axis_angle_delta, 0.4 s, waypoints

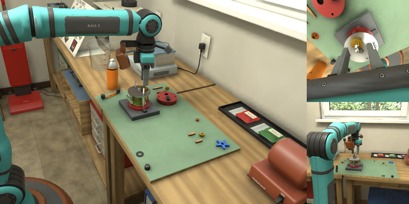R 586 -227 147, 0 0 -100, -60 -80 0, 38. Camera -95 -883 621, 64 57 -52, 69 -72 6

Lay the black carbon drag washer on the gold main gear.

position: -6.5 -6.0 2.2; rotation: 0.01 0.00 -1.00 9.7; gripper: 4.2
